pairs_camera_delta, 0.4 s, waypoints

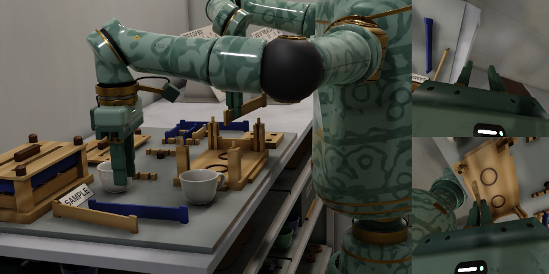R 68 -58 1474, 5 96 26, -86 -9 50, 5. L -135 61 1039, 5 96 26, -18 26 -95, 36. Base. Camera 500, -5 -96 -26

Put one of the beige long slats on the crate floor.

R: position x=+11 y=+26 z=-27 rotation rx=-0.7 ry=-11.5 rz=-3.5 grip=-5 | L: position x=+0 y=+0 z=+0 rotation rx=+0.0 ry=+0.0 rz=+0.1 | base forward=+0 left=+0 turn_left=+0.0
